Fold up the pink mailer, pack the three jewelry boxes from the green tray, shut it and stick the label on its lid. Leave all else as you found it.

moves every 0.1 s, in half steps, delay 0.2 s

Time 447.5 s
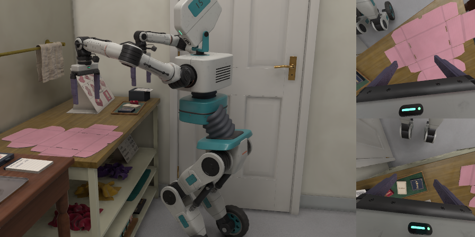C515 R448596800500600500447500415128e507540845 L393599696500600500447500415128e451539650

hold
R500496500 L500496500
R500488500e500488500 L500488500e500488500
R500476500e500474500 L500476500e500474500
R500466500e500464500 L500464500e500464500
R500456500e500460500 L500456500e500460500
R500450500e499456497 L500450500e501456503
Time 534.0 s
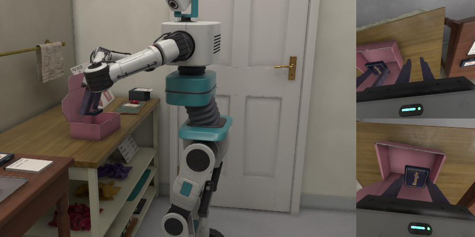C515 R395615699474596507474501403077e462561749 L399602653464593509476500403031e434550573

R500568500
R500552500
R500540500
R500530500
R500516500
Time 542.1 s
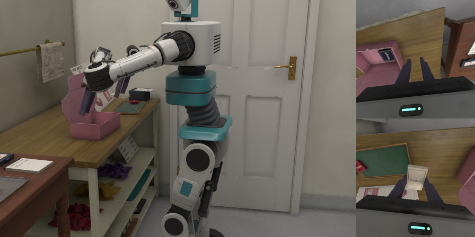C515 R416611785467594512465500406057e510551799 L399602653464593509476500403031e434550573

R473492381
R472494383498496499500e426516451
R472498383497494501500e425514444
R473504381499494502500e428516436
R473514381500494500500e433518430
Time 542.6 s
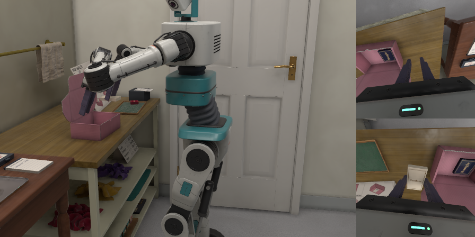C515 R408608752468594510469500405057e490557788 L399602653464593509476500403031e434550573

R474522388500494500500e441518428
R481546417e465524443
R488570450499498502500e490530463
R495584479499498502500e508532481
R498584495
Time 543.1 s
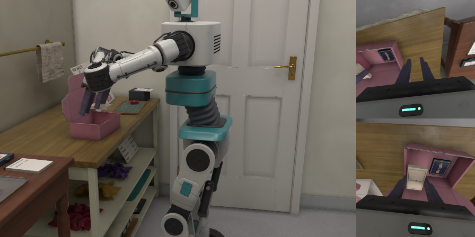C515 R401614722467594509474500403057e474563770 L399602653464593509476500403031e434550573

R500572500
R500556500
R500542500
R500530500
R500516500
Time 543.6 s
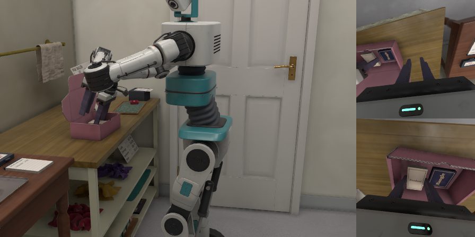C515 R400634720467594509474500403057e477570766 L399602653464593509476500403031e434550573

hold
hold
R501500503500500500509
hold
R500500500
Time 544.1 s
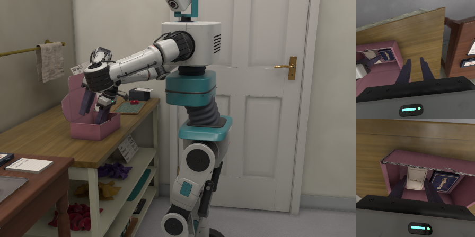C515 R400638720466594509475500403057e477572766 L399602653464593509476500403031e434550573

hold
hold
hold
R500492500
R500462500
R500426500
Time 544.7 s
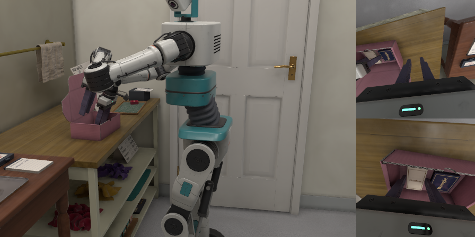C515 R400638720466594509475500403066e477572766 L399602653464593509476500403031e434550573

R501400503e481460515
R502390513500504500500e481454519
R509408546502514501500
R517432579504524502500
R519454603504528502500
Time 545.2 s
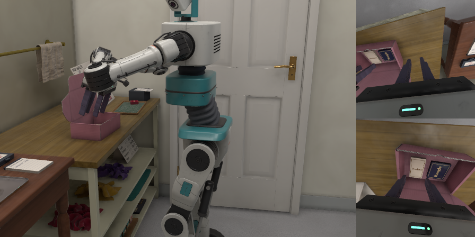C515 R401618721466594509474500404066e474564769 L399602653464593509476500403031e434550573

R522470612502528501500
R525480615502526501500
R524486617504526502500e550480551
R522490616504526502500e550478547
R522492616504524502500e549482540
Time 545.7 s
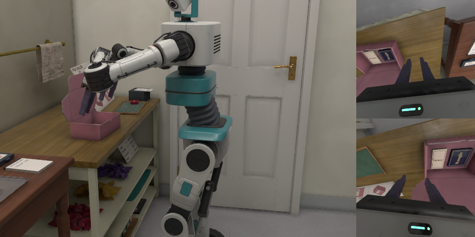C515 R406605748467593519451501413066e484559783 L399602653464593509476500403031e434550573

R524496617504524502500e553484537
R524498617504524502500e550482534
R524500617504524502500
R522502616502524501500
R524506617502524501500
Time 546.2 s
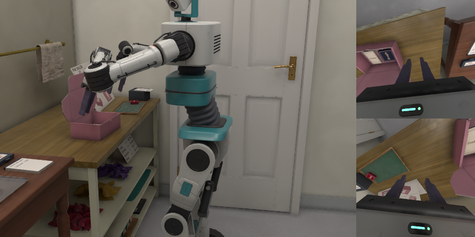C515 R413603780471591529432502427066e498554794 L399602653464593509476500403031e434550573

R524508617504524502500
R524512617504524502500
R523512614503524504500
R523516614503524504500e514490508
R523520614504526502500e507492504
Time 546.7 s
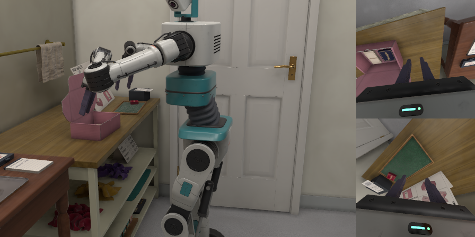C515 R420605816478590537416502446066e510550800 L399602653464593509476500403031e434550573

R523524614504526502500e496498500
R522530612504526502500
R521538609504526505500
R519546601504526505500
R514554576504520502500
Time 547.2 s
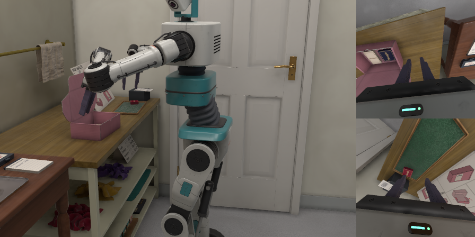C515 R426611845486589542406501466066e509550800 L399602653464593509476500403031e434550573

R506552544504514502500
R501534519
hold
hold
hold
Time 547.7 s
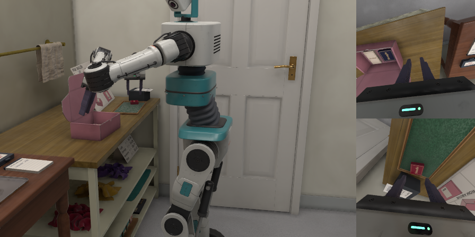C515 R430624862491588546402499482066e501554796 L399602653464593509476500403031e434550573

R500500500
hold
R500516500
R497546501498500499500
R496562500 L500500500
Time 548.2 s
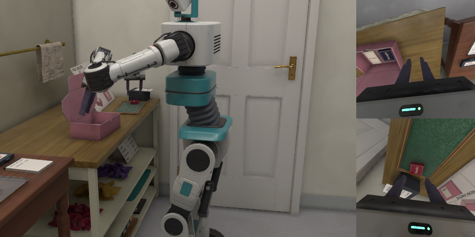C515 R430624862491588547402499482066e501554796 L399602653464593509476500403031e434550573

R497560501
R500542500
R501518498
hold
hold
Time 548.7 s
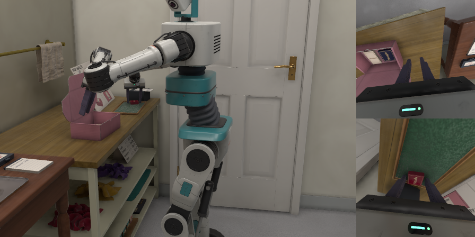C515 R429638862491588546402500482066e495558791 L399602653464593509476500403031e434550573

R500500500501502498482
hold
R500500500500500500500
hold
hold
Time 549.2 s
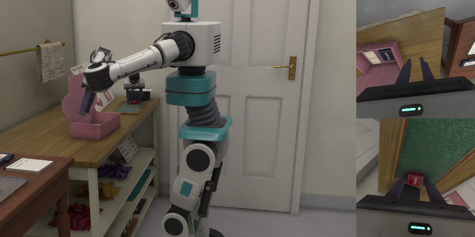C515 R429638862492588546402500483062e495559791 L399602653464593509476500403031e434550573

hold
R498492499
R499476502
R499462502
R500458500
R500468500
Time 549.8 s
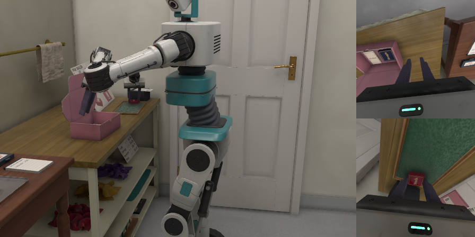C515 R429635862492588546402500482049e496558791 L399602653464593509476500403031e434550573

hold
R498498499
hold
hold
R493482467500490500500e530492516
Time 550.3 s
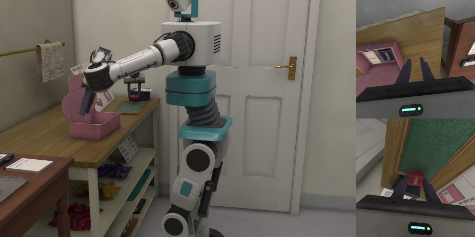C515 R429629862492588546402500483049e498556794 L399602653464593509476500403031e434550573

R486464429500482500500e554488527
R484454403500478500500e553488524
R479454391498476499500e541488517
R477458386498476499500
R478462384498476499500
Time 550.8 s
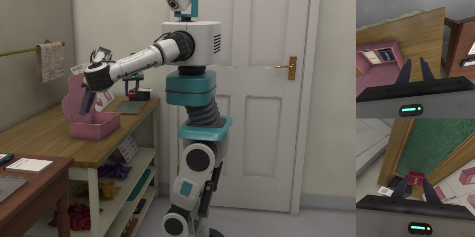C515 R426621846485588545405500469049e507554798 L399602653464593509476500403031e434550573

R476466383498476499500
R476470380498476499500
R474474379497478501500
R476476380497478501500e475504491
R474480379498478499500e468506487
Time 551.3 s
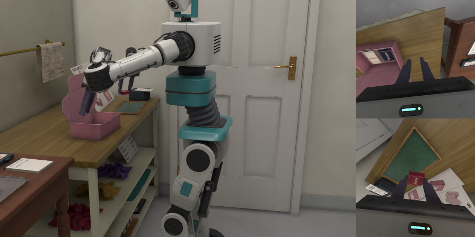C515 R418611811475588540415500447049e509554798 L399602653464593509476500403031e434550573

R474482379500478500500e460512481
R477484379500478500500e456516476
R477486379498478499500e452516472
R476490380498478499500e447516467
R474492379499478502500e444516461
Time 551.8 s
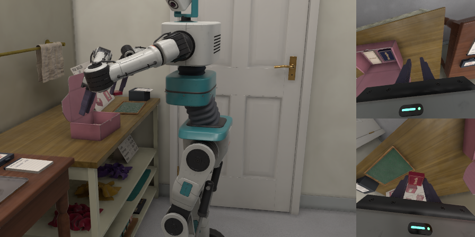C515 R412606781468588534427500432049e501556795 L399602653464593509476500403031e434550573

R474494379499478502500e442516455
R477496379498478499500e441514450
R477498379498478499500e441512446
R476502380500478500500e444510440
R476506380499476502500e447510438
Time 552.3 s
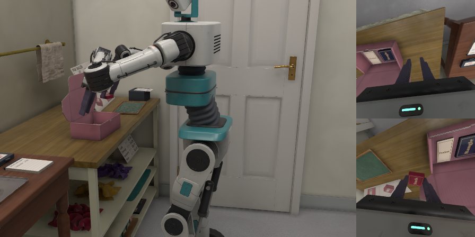C515 R405604747461589526443499418049e485560783 L399602653464593509476500403031e434550573

R477508379499476502500e451508435
R476516380500476500500e454508430
R476522383500474500500e461508429
R481538397500476500500e473512436
R483556414500480500500e485518447
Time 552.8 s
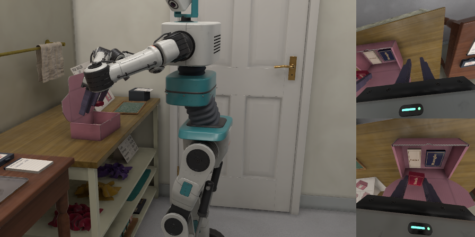C515 R398607714457588517463500407049e470563765 L399602653464593509476500403031e434550573

R490572447499486502500
R496580478
R500572496
R502560501498500499500
R500544500
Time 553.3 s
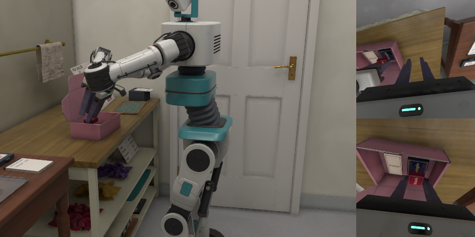C515 R395625698455588512475500403049e467568752 L399602653464593509476500403031e434550573

R500532500
R502518501
hold
hold
hold
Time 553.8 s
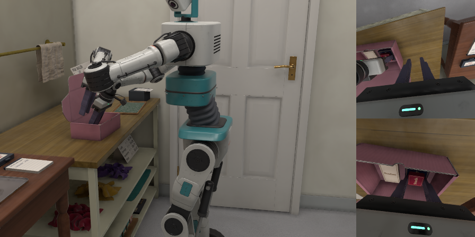C515 R395634698455589511475500403049e470573751 L399602653464593509476500403031e434550573

R500498500500500500509 L492492507498516499500
R500492500 L482484513495532497500
R498462499e488480505 L475480516494542494500
R499426502500498500490 L472478519494548494500
R506404514502492496490 L468478517497550496500
R514400533502482492472 L468478517499552497500
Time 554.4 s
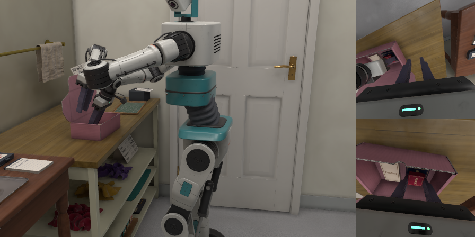C515 R395630698455588511475499403049e469571752 L396599655469594513456498410031e433547573

R523410555505464487500 L466478513503552499500
R531424578506450480500 L466480513504552500500
R531434587507444479500 L465482511507552499500e497490501
R524438586507442479500 L463482510512552499500e496490503
R512442579506442480500 L462486507515550501500
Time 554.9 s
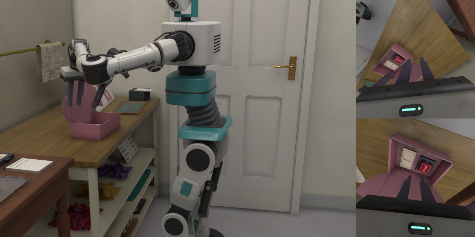C515 R400605709461592503500504400030e469559767 L387594659481595526419500441031e431544575

R497448573504440484500 L463488505517550502500
R485454567502440488500 L463488505517550502500
R478458563501440489500 L463488505518550500500
R470462561503438490500 L463490505518550500500
R466464559502438492500 L465494506517546502500
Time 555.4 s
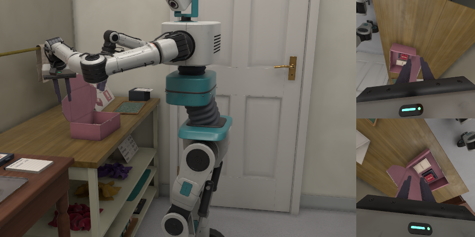C515 R402590730478597490554503416030e474546780 L377589661498589545401505486031e429543578

R465466556501438494500 L475508514514534503500
R466470555501440494500 L488520518509522500500
R474492540501452494500 L495516513504512500500
R482514525502468496500
R491516513503482499500
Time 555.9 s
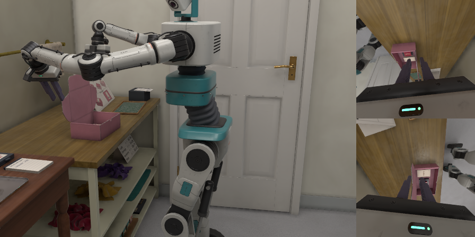C515 R393580746495598482592497460030e467535774 L370590665518582555403505524031e424543593

hold
hold
hold
hold
hold
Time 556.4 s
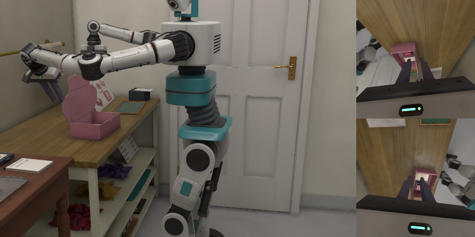C515 R391582750500598482597496475030e464533770 L369590665518581555403504525031e424543594

R500522496501508503500 L501524514499502502500
R503542490501512503500 L505548530500502504500
R503554490501508503500 L509560539
R500554491 L510556537
R498550490e503520499 L511554535
R498542492500500500478e499512497 L509546530500500500469
